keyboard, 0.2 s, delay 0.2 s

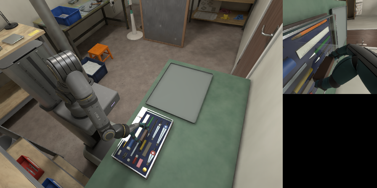R -72 735 292, 52 80 -31, 51 0 86, 66, tips 13 3 105, 18 82 106, 4 81 105. Base. Camera 799, -8 79 61, 99 11 0

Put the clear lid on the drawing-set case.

> f2 x15
